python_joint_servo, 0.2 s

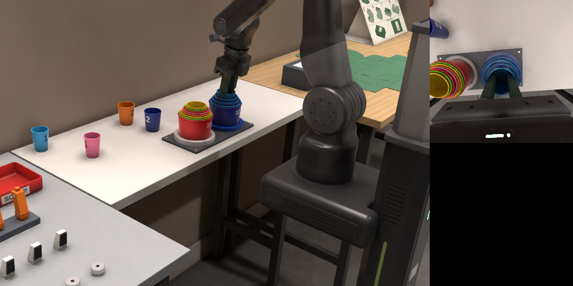R joints 0 22 112 0 37 -1, 433 -67 904, 16 0 -99, 1 -100 0, 25. Torso joints 414. Base. Camera -489 1200 1478, 54 -72 -42, -78 -62 6
arm.servo_j([0.008, 0.386, 1.957, 0.006, 0.642, -0.022])
arm.gripper.move(0.025)
torso.move(0.414)
base.move(0.000, 0.000, 0.000)

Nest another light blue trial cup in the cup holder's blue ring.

arm.servo_j([0.007, 0.397, 1.964, 0.006, 0.622, -0.021])
arm.gripper.move(0.028)
base.move(0.000, 0.000, -0.001)
